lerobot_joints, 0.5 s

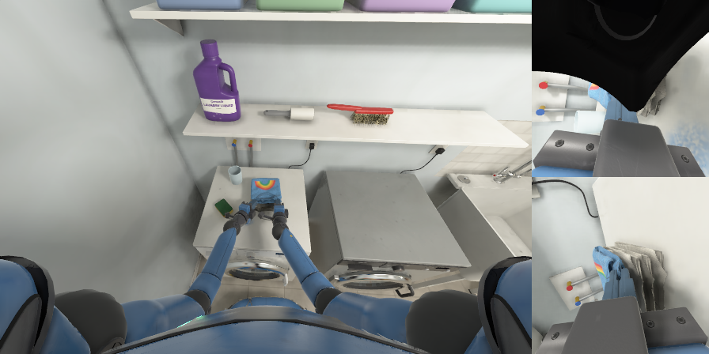R joints -25 4 71 -61 -26 160, 607 -63 81, 90 0 -43, -43 0 -90, 5. L joints -11 2 72 54 -15 -138, 607 63 81, 83 -38 -41, -44 0 -90, 4. Torso joints 841. Base. Camera 107 0 912, 63 0 -77, 0 -100 0
{"right_j1.pos": -25.1, "right_j2.pos": 4.1, "right_j3.pos": 71.1, "right_j4.pos": -61.4, "right_j5.pos": -25.9, "right_j6.pos": 160.4, "right_grip.pos": 5, "left_j1.pos": -11.2, "left_j2.pos": 2.5, "left_j3.pos": 71.8, "left_j4.pos": 54.5, "left_j5.pos": -15.0, "left_j6.pos": -138.4, "left_grip.pos": 4, "t1.pos": 840.8, "forward.pos": 0.0, "left.pos": 0.0, "turn_left.pos": 0.0}

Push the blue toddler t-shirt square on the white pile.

{"right_j1.pos": -26.1, "right_j2.pos": 2.1, "right_j3.pos": 73.4, "right_j4.pos": -61.5, "right_j5.pos": -27.0, "right_j6.pos": 160.7, "right_grip.pos": 4, "left_j1.pos": -11.6, "left_j2.pos": 0.3, "left_j3.pos": 74.3, "left_j4.pos": 52.5, "left_j5.pos": -14.9, "left_j6.pos": -136.2, "left_grip.pos": 0, "t1.pos": 840.8, "forward.pos": -0.1, "left.pos": -0.2, "turn_left.pos": 0.0}
